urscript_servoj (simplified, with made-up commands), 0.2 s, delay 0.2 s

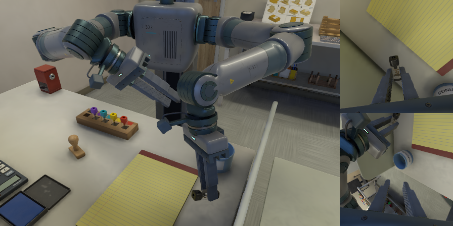R joints 90 7 -74 69 124 -74 71, 605 195 224, -32 70 -64, -28 -71 -64, 34. L joints 102 38 -106 81 84 -83 -8, 748 340 70, 19 22 -96, -75 -60 -28, 21. Torso joints 528. Base. Camera 1122 355 531, -80 -25 -54, -30 95 1
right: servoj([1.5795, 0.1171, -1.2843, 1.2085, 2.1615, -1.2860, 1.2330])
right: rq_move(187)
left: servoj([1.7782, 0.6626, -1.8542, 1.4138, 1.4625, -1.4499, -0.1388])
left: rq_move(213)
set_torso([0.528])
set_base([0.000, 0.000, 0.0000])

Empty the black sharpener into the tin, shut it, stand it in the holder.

right: servoj([1.5770, 0.1186, -1.2873, 1.2194, 2.1528, -1.2720, 1.2370])
left: servoj([1.8124, 0.9168, -1.8620, 1.9400, 1.0875, -1.3034, 0.3109])
left: rq_move(255)
set_torso([0.529])
set_base([0.000, 0.000, 0.0004])
